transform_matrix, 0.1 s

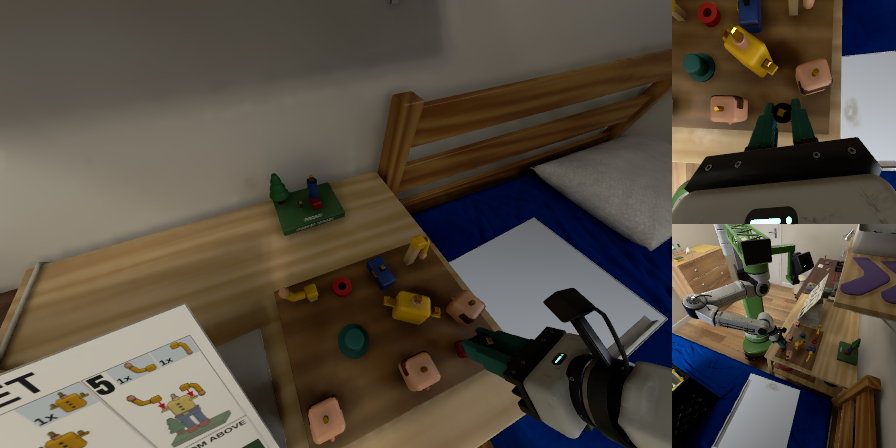R 643 33 70, 32 41 -85, 79 -62 0, 23. Base. Head 20 53. Camera 512 220 453, 57 21 -80, 34 -94 0
matrix: 0.524 0.788 0.323 0.643 0.671 -0.616 0.413 0.033 0.525 0.001 -0.851 0.070; gripper: 0.023
base: 0.000 0.000 0.000
head: 0.346 0.922

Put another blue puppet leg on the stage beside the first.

matrix: 0.530 0.783 0.327 0.644 0.667 -0.622 0.410 0.035 0.525 0.001 -0.851 0.091; gripper: 0.012
head: 0.344 0.921
